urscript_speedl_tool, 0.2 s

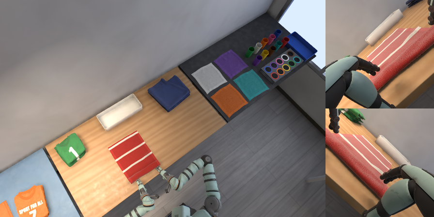R 85 1826 233, -23 96 14, -59 -25 77, 81, tips 16 -6 105, 18 90 104, 4 91 105. L -56 1824 145, -6 96 26, 55 25 -80, 81, tips 13 11 103, 18 -89 104, 3 -90 105. Base. Camera 2662, 5 92 39, 100 -5 0

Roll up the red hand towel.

speedl(in_tool([0.000, -0.002, -0.002, 0.00, 0.00, 0.00]), a=5) # right
rq_move(0) # right
set_thumb([0.000, 0.000, 0.000]) # right
set_index([0.000, 0.000, 0.000]) # right
set_middle([0.000, 0.000, 0.000]) # right
speedl(in_tool([0.000, 0.002, -0.002, 0.00, 0.00, 0.00]), a=5) # left
rq_move(0) # left
set_thumb([0.000, 0.000, 0.000]) # left
set_index([0.000, 0.000, 0.000]) # left
set_middle([0.000, 0.000, 0.000]) # left
set_base([0.006, 0.000, 0.00])
